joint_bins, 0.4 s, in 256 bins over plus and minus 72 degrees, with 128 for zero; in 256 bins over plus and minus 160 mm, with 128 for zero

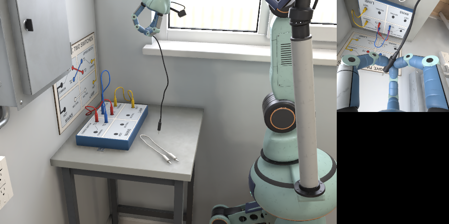R joints 0 -12 79 1 75 -75, 449 6 1200, 43 2 -90, 23 97 13, 7, tips 0 -17 132, 9 5 130, -6 5 131. Torso joints 108. Base. Camera 167 1156 1465, 15 -89 -43, -99 -17 1

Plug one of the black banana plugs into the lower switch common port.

128 128 127 128 129 128 0 128 128 128 128 128 128 128 128 128 128 128 128 128
